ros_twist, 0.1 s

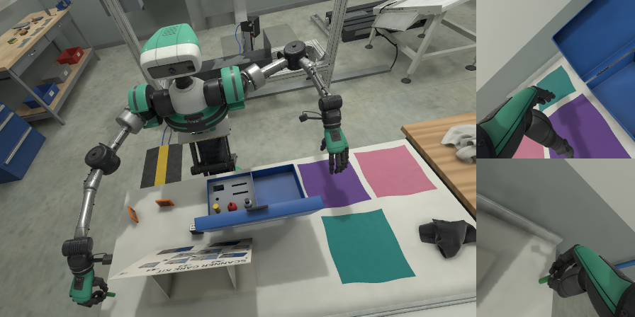R 725 -386 955, 0 -2 -100, 96 -28 0, 5, tips 16 36 124, 22 56 125, 4 55 126, -12 49 122, -27 51 109. L 401 518 1047, 0 0 -100, -100 0 0, 96, tips 15 12 123, 21 -106 124, 4 -106 125, -13 -107 122, -28 -104 102. Base. Camera 894 200 1781, -62 -4 -78, 12 98 -14

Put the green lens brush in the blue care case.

right_twist: {linear: {x: -0.092, y: 0.012, z: 0.105}, angular: {x: 0.00, y: 0.00, z: 0.00}}
right_gripper: {position: 0.000}
right_thumb: {thumb_x: 0.000, thumb_y: 0.000, thumb_z: 0.000}
right_index: {index_x: 0.000, index_y: 0.000, index_z: 0.000}
right_middle: {middle_x: 0.000, middle_y: 0.000, middle_z: 0.000}
right_ring: {ring_x: 0.000, ring_y: 0.000, ring_z: 0.000}
right_little: {little_x: 0.000, little_y: 0.000, little_z: 0.000}
left_twist: {linear: {x: 0.000, y: 0.000, z: 0.000}, angular: {x: 0.00, y: 0.00, z: 0.00}}
left_gripper: {position: 0.096}
left_thumb: {thumb_x: 0.000, thumb_y: 0.000, thumb_z: 0.000}
left_index: {index_x: 0.000, index_y: 0.000, index_z: 0.000}
left_middle: {middle_x: 0.000, middle_y: 0.000, middle_z: 0.000}
left_ring: {ring_x: 0.000, ring_y: 0.000, ring_z: 0.000}
left_little: {little_x: 0.000, little_y: 0.000, little_z: 0.000}
cmd_vel: {linear: {x: 0.000, y: 0.000}, angular: {z: 0.00}}
